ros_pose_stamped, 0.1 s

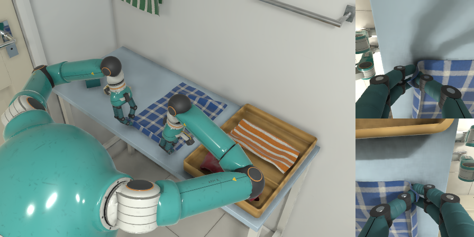R 434 -33 26, 5 21 -98, -100 0 -5, 0, tips 0 -4 147, 12 4 147, -12 4 147. L 433 176 27, 5 -21 -98, 100 0 5, 0, tips 0 5 146, 12 -6 148, -12 -5 147. Base. Camera -205 -614 966, 56 48 -68, 66 -75 1
right_pose: {position: {x: 0.4343, y: -0.0327, z: 0.0255}, orientation: {x: -0.707, y: 0.699, z: 0.057, w: 0.092}}
right_gripper: {position: 0.0000}
right_thumb: {thumb_x: 0.0000, thumb_y: -0.0037, thumb_z: 0.1465}
right_index: {index_x: 0.0115, index_y: 0.0044, index_z: 0.1467}
right_middle: {middle_x: -0.0115, middle_y: 0.0040, middle_z: 0.1468}
left_pose: {position: {x: 0.4330, y: 0.1757, z: 0.0271}, orientation: {x: 0.705, y: 0.701, z: -0.058, w: 0.093}}
left_gripper: {position: 0.0000}
left_thumb: {thumb_x: 0.0000, thumb_y: 0.0054, thumb_z: 0.1464}
left_index: {index_x: 0.0115, index_y: -0.0062, index_z: 0.1481}
left_middle: {middle_x: -0.0115, middle_y: -0.0049, middle_z: 0.1475}
base: {forward: 0.0000, left: 0.0000, turn_left: 0.000}

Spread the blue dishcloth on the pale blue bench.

right_pose: {position: {x: 0.4328, y: -0.0327, z: 0.0255}, orientation: {x: -0.704, y: 0.703, z: 0.057, w: 0.088}}
right_thumb: {thumb_x: 0.0000, thumb_y: 0.0152, thumb_z: 0.1364}
right_index: {index_x: 0.0115, index_y: -0.0096, index_z: 0.1402}
right_middle: {middle_x: -0.0115, middle_y: -0.0097, middle_z: 0.1400}
left_pose: {position: {x: 0.4315, y: 0.1757, z: 0.0271}, orientation: {x: 0.705, y: 0.701, z: -0.062, w: 0.093}}
left_thumb: {thumb_x: 0.0000, thumb_y: -0.0141, thumb_z: 0.1359}
left_index: {index_x: 0.0115, index_y: 0.0109, index_z: 0.1400}
left_middle: {middle_x: -0.0115, middle_y: 0.0104, middle_z: 0.1397}
base: {forward: 0.0001, left: 0.0002, turn_left: 0.000}
